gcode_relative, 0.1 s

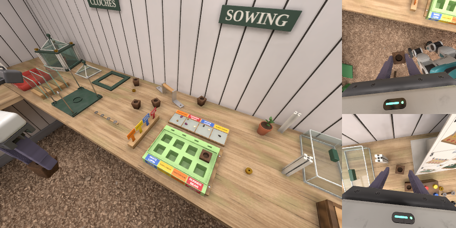R 286 -807 129, 19 -19 -96, -72 -69 -1, 70. L 301 330 233, 0 0 -100, -19 -98 0, 43. Base. Head 0 46. Camera 150 0 560, 69 0 -72, 0 -100 0

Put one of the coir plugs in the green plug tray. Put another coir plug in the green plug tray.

T1 G91 G1 X0.0 Y-0.2 Z-13.0
T2 G91 G1 X0.0 Y0.0 Z0.0 A0.0 B0.0 C0.0 S38.4
